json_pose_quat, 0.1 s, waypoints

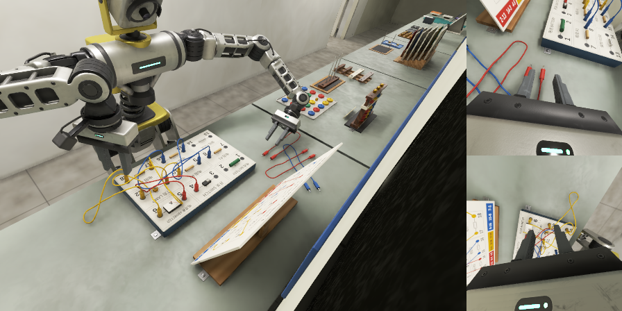R 346 -259 1045, 0 -1 -100, -87 -50 0, 38. L 422 331 856, 3 -82 -57, -100 -4 0, 37. Base. Camera 779 -411 1470, -44 60 -67, 74 66 11
{"right": {"position": [0.346, -0.259, 1.045], "rotation": [0.002, 0.865, -0.502, 0.001], "gripper": 0.038}, "left": {"position": [0.422, 0.331, 0.856], "rotation": [0.321, 0.640, -0.613, 0.332], "gripper": 0.037}, "base": [0.000, 0.000, 0.000]}

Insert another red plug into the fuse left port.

{"right": {"rotation": [0.003, 0.867, -0.499, -0.002]}, "left": {"position": [0.422, 0.327, 0.848], "rotation": [0.320, 0.639, -0.614, 0.335], "gripper": 0.027}}
